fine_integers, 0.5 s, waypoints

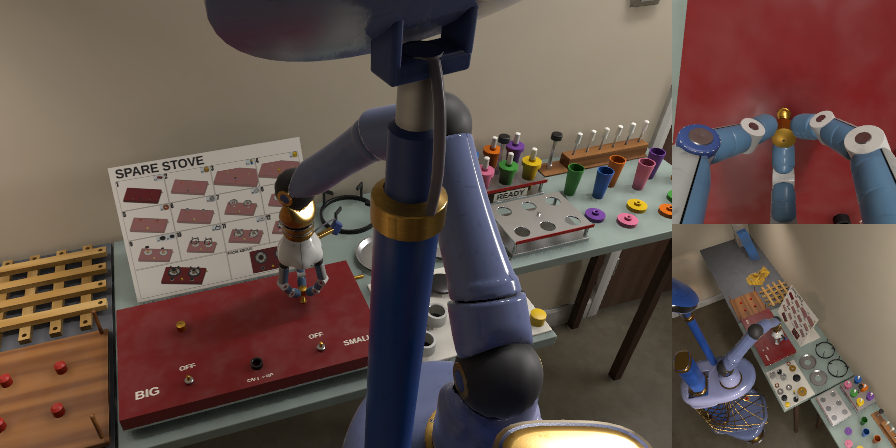R 433 288 95, 1 -1 -100, -99 -16 -1, 12, tips 0 -14 146, 12 7 146, -12 7 146. Base. Camera -416 198 948, 78 2 -63, 2 -100 -1
43279,28786,9472,23941,-20324,153,1238,0,-1435,14593,1241,706,14581,-1231,655,14606,0,0,0

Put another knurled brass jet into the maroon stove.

43300,28819,8148,23947,-20331,154,35,0,-499,14160,-4,-11,13895,-16,-56,13894,0,0,0
